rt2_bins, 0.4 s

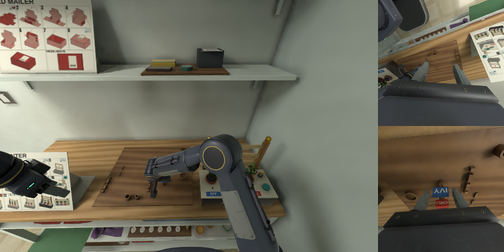R 456 142 62, 33 0 -94, -1 100 0, 57. L 273 419 323, 23 -11 -97, 42 91 0, 63. Base. Camera 60 1 720, 81 -1 -59, -1 -100 0

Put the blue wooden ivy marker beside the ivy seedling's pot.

0 129 128 125 128 128 126 214 128 128 128 128 128 128 110 128 128 128
